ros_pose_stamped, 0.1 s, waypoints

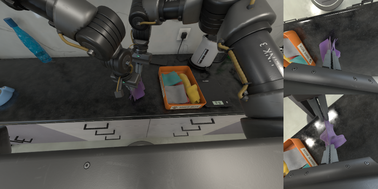R 509 -6 144, -31 12 -94, 40 92 -2, 2. L 419 35 144, 22 -12 -97, 40 91 -2, 3. Base. Head -3 56. Camera 121 -4 522, 56 -3 -83, -5 -100 0
right_pose: {position: {x: 0.5093, y: -0.0059, z: 0.1436}, orientation: {x: -0.202, y: -0.965, z: -0.025, w: 0.167}}
right_gripper: {position: 0.0021}
left_pose: {position: {x: 0.4186, y: 0.0347, z: 0.1437}, orientation: {x: 0.204, y: 0.971, z: -0.034, w: 0.121}}
left_gripper: {position: 0.0031}
base: {forward: 0.0000, left: 0.0000, turn_left: 0.000}
head: {pan: -0.054, tilt: 0.979}

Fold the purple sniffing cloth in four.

right_pose: {position: {x: 0.5088, y: -0.0060, z: 0.1440}, orientation: {x: -0.204, y: -0.964, z: -0.027, w: 0.168}}
right_gripper: {position: 0.0004}
left_pose: {position: {x: 0.4183, y: 0.0349, z: 0.1438}, orientation: {x: 0.207, y: 0.970, z: -0.035, w: 0.121}}
left_gripper: {position: 0.0008}
head: {pan: -0.058, tilt: 0.978}
